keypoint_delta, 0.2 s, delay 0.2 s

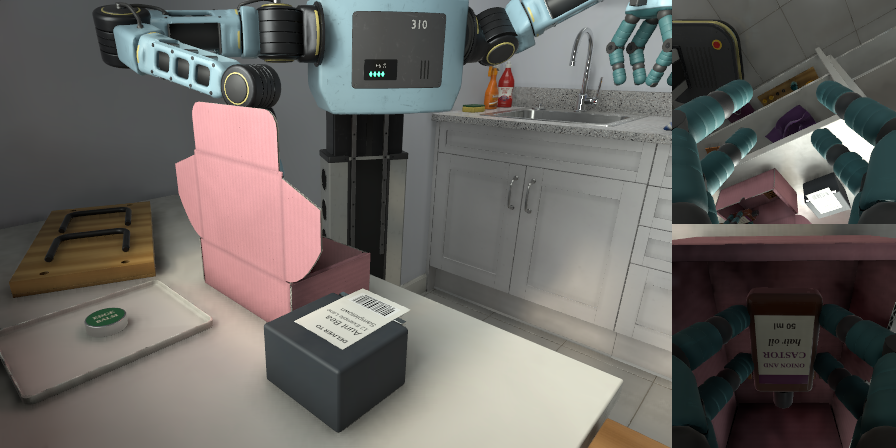R -125 255 705, 0 100 0, 71 0 70, 40, tips 19 -28 131, 19 29 131, -19 28 131, -19 -29 131. L 454 17 705, 0 100 0, 24 0 -97, 39, tips 19 28 131, 19 -28 131, -19 -28 131, -19 28 131. Base. Camera 348, 0 33 94, 100 0 0

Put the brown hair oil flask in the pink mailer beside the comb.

R499559500511501510490501490t500513497i500480495m500482495r500520495 L500500500501500496499500504t500500499i500500500m500500500r500500500 B500500500
